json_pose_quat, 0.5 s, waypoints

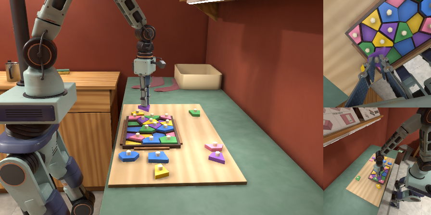R 389 142 112, 0 1 -100, -37 -93 -1, 14. Base. Camera 386 -1007 477, 6 94 -32, 100 -6 2
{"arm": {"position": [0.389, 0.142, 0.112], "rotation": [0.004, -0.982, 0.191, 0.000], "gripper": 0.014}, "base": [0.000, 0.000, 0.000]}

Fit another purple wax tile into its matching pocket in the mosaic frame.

{"arm": {"position": [0.344, 0.012, 0.102], "rotation": [-0.001, -0.879, 0.478, -0.001], "gripper": 0.009}}
